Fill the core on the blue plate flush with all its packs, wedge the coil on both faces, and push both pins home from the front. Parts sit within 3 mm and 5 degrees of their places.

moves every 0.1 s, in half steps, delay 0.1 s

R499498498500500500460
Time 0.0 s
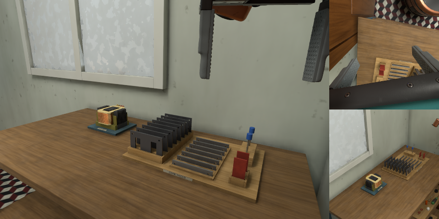C516 R529510309500600500400500510110

R493502507500496500460
R487510519500492500460
R474522543500482500460
R462536568500472500460
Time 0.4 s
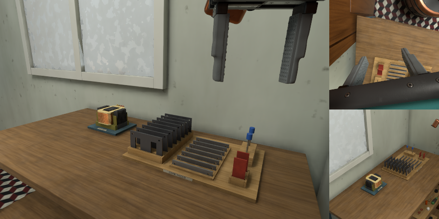C516 R528512311500600500400500507059

R452546588500462500471
R446550597502458499500
R444552601502456499500
R445552602503458500500
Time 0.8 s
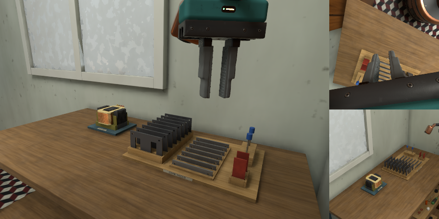C516 R519520327500600499401500484020

R445554602501458502500
R446554600501458502500
R446554600503456500500
R444552601503456500500
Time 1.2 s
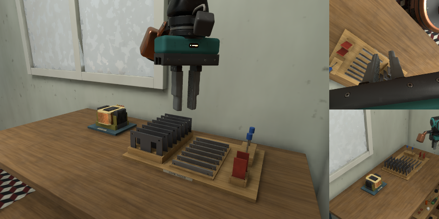C516 R510530346500600499409500458020

R445552602503456500500
R446554604501458502500
R446554604501458502500
R445554602503458500500
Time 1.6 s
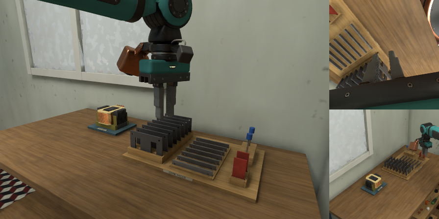C516 R500541364500600499424500435020

R444554601502456499500
R446554600502456499500
R453554590501464502500
R462554571501474502500
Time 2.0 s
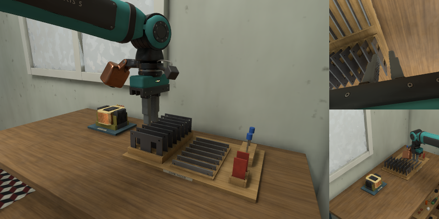C516 R491551383501600499444500417020

R475544545
R488530521
R495516506
hold
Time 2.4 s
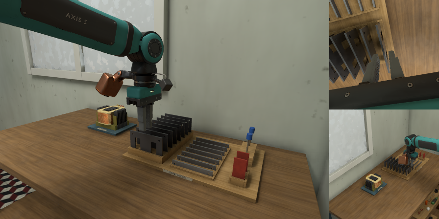C516 R487559390500600499451500413020

hold
R499498498
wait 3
R496496498
R495494496
hold
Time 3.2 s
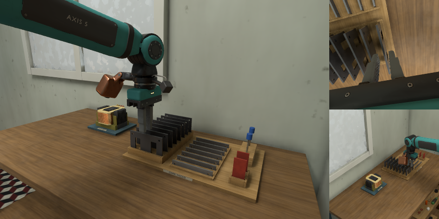C516 R487559390500600500451500413020

hold
hold
R500506500
R502516499
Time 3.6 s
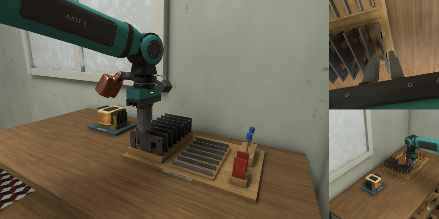C516 R486559390500600500451500413020

R502522499
R499522498
hold
hold
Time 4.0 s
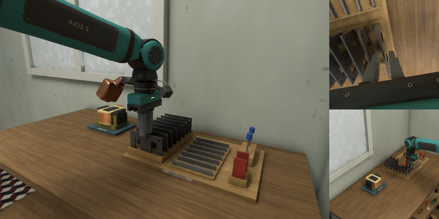C516 R487563390500600500451500413020

R499498498
R499498498500498500480
hold
hold
hold
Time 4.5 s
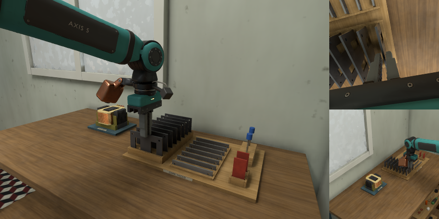C516 R487564390500600500451500413004

R499494498
R499480498
R499458498
R496422498
R496392501
